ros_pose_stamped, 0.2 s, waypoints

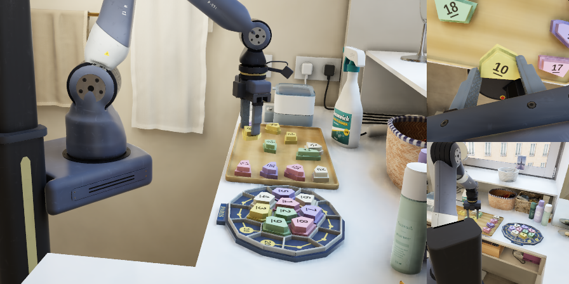R 331 -257 87, 1 0 -100, -44 -90 0, 51. Base. Camera -629 -1000 414, 71 64 -29, 68 -74 4
pose: {position: {x: 0.3313, y: -0.2575, z: 0.0875}, orientation: {x: -0.975, y: 0.223, z: -0.005, w: 0.000}}
gripper: {position: 0.0507}
base: {forward: 0.0000, left: 0.0000, turn_left: 0.000}

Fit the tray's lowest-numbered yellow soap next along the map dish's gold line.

pose: {position: {x: 0.2901, y: -0.2907, z: 0.0892}, orientation: {x: -0.978, y: 0.211, z: -0.002, w: -0.003}}
gripper: {position: 0.0459}
